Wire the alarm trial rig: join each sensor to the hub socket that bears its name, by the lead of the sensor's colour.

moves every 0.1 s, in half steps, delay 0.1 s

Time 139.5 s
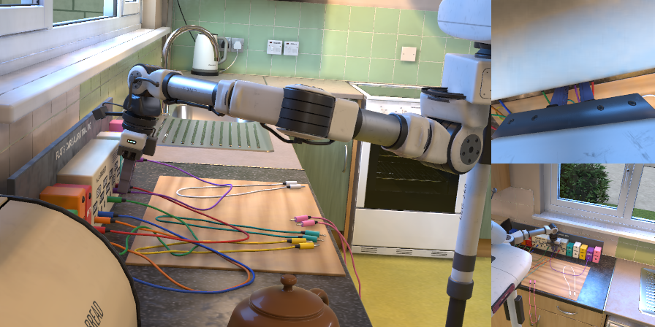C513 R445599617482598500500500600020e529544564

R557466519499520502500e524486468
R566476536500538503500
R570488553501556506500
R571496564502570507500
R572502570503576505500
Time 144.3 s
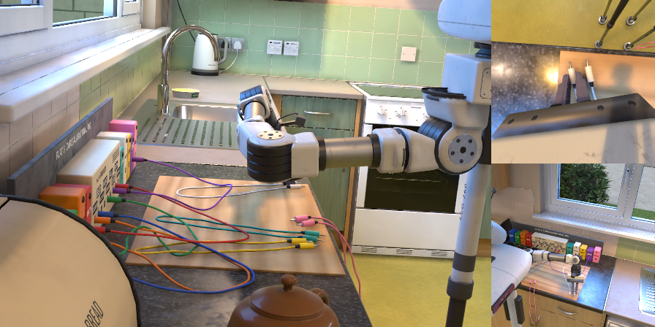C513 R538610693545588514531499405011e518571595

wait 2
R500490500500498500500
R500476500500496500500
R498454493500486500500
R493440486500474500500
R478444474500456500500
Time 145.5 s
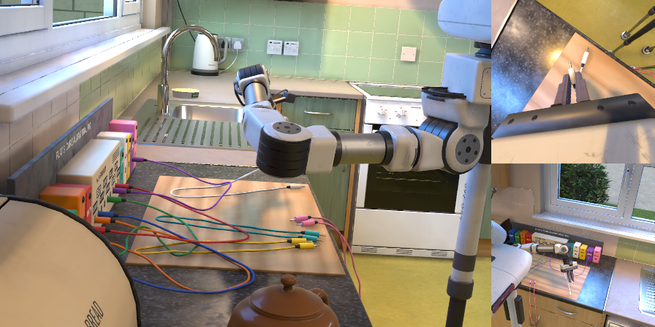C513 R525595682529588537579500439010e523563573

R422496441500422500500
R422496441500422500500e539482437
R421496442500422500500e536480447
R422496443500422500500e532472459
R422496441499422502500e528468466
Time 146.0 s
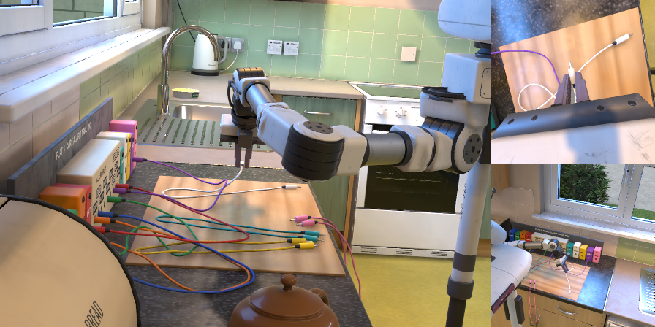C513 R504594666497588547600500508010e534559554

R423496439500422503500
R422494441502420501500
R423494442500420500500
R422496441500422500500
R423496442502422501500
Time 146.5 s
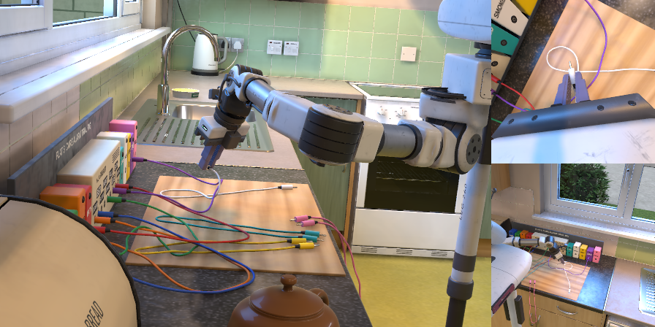C513 R483593650466589532569500573010e539549549

R423496442502422501500
R424498445500426500500
R426506457500442500500
R432512470499458502500
R442516483499478502500
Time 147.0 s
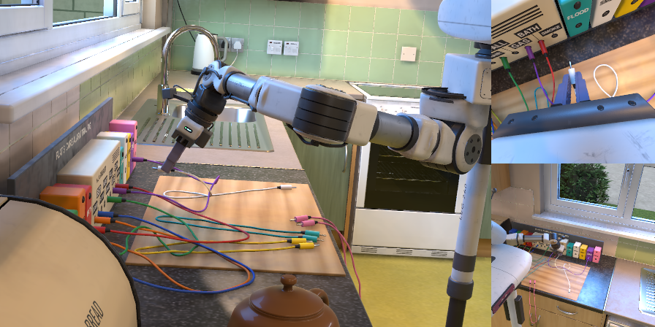C513 R462593636454588504509500600010e535543555

R454516493500492500500
R467512499
R480506499
R492502501
R496500502
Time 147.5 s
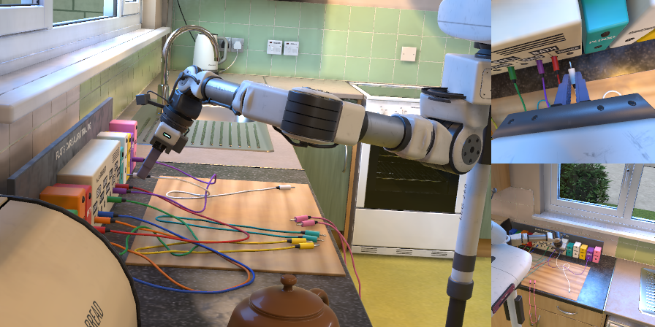C513 R451596633453588499498500600010e531545561

hold
hold
hold
R498504499
R497508500
R494512501
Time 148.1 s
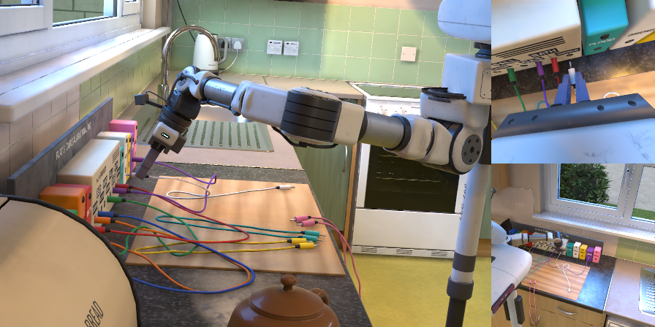C513 R450596633453588499499500600010e531545561

R492516501
R489516501
R486512501
R484506500
R484504500
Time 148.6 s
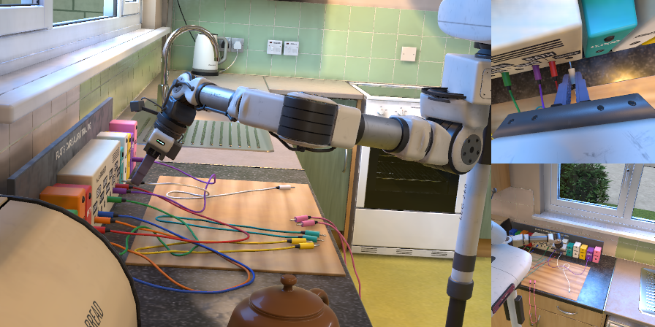C513 R448600634453588499499500600010e530547562

R484502500
R483500499
R480500499
R479500501
R480500499
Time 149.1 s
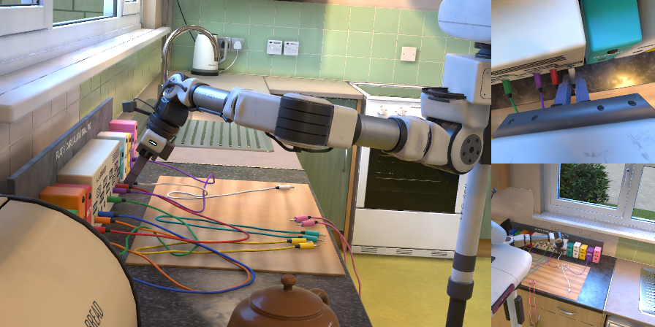C513 R444601634454589499499500600010e528548564

R482500500
hold
hold
R494500501
R503500500
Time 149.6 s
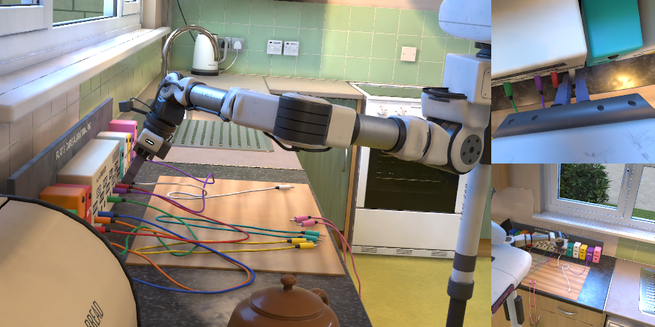C513 R443601634455589499499501600010e528548566

hold
hold
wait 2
R503500500500500500510
R503500500500500500509
hold
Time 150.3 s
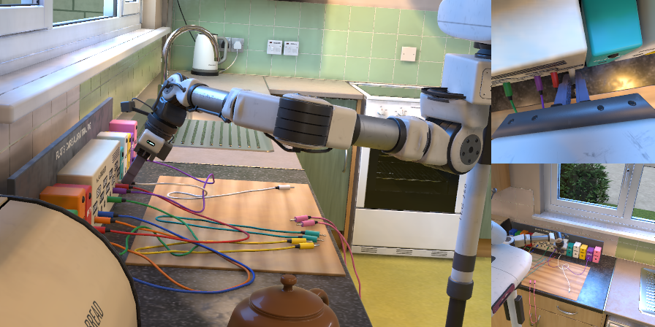C513 R443601634453588499499500600010e528548564

hold
hold
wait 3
R504492501
R512484502
R527474502
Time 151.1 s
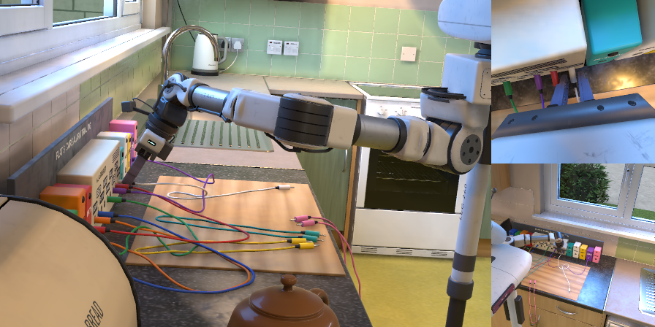C513 R444600634453588499499500600019e529548564

R541466503500506500500
R555466512500522500500
R565476522500538500500
R569488533500556500500
R568498540498570499500
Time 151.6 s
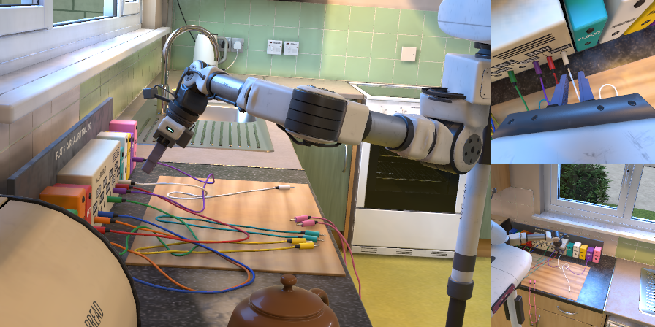C513 R456592636453588506514500599019e534544557

R566502542498576499500
R565502544498578499500
R567504545500578500500e506542484
R567502545500580500500e500546490
R568504543498580499500
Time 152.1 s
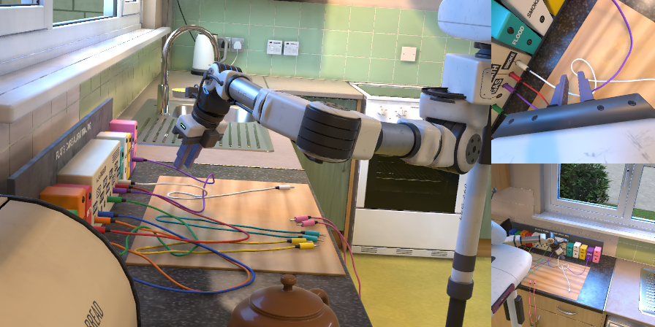C513 R474592648468588534574501568019e538551550

R568502543498578499500
R567502545500578497500
R565502544498578499503
R568504543500578500500
R568502543500578500500
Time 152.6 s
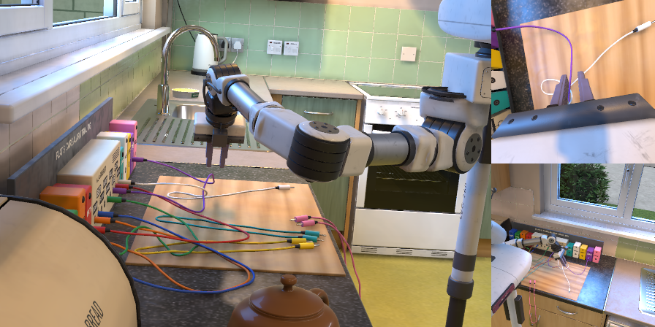C513 R492593659499589546600500501019e534559554

R568502543500580500500
R568502543498580499500
R568502543498578499500
R565502544500576500500
R565504541500574500500
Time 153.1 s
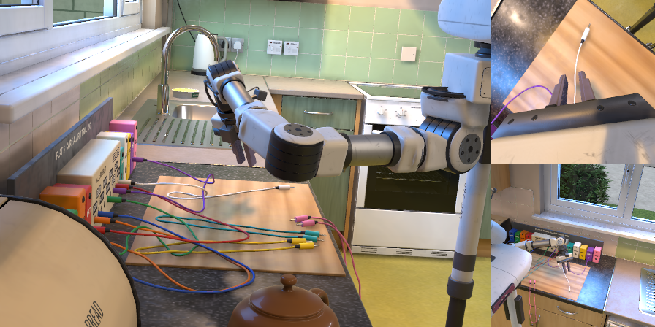C513 R511593671531588535574500433022e525563569

R560510537500566500500
R550522528500548500500
R536532519500530500500
R521528509500514500500
R509520505
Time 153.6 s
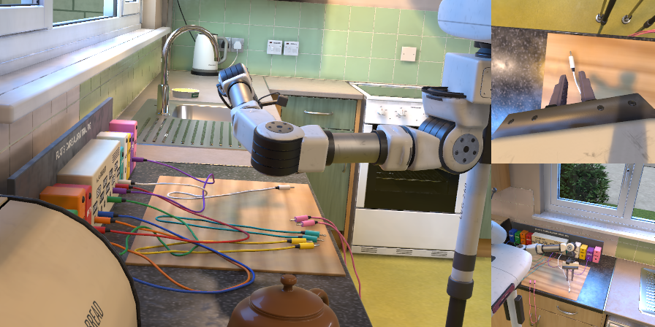C513 R525597679544588515531500405022e519566585

R503512503
R502506501
hold
hold
hold
R504506501
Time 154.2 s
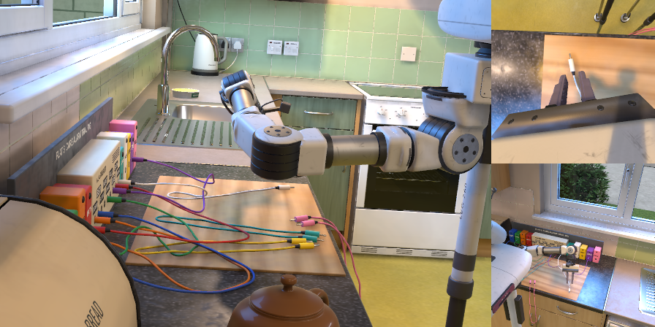C513 R527600680545588514530500404022e519567585

R510510503
R521518507500502500500
R526524509
R525526508500502500500
R516526506
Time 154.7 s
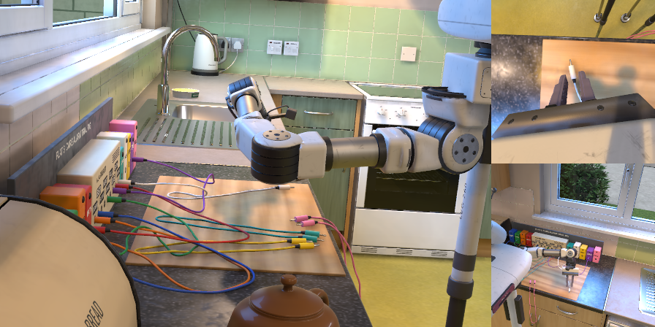C513 R531605681545588514529500404022e519569585

R509524502
R504520501
R500514500
R500510500
hold
